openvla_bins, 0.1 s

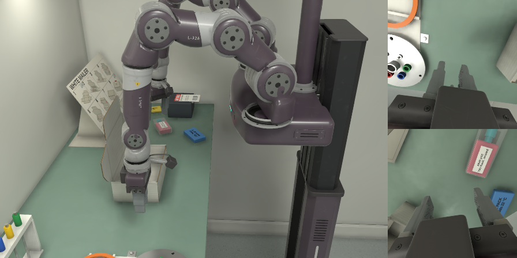R -150 -61 1526, -8 88 46, 70 -28 66, 76. L -146 207 1056, 0 88 48, 7 -48 87, 28. Base. Camera 1650, -2 -88 -48

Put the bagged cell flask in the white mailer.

130 120 144 129 147 134 229 128 128 128 128 128 128 76 128 128 128
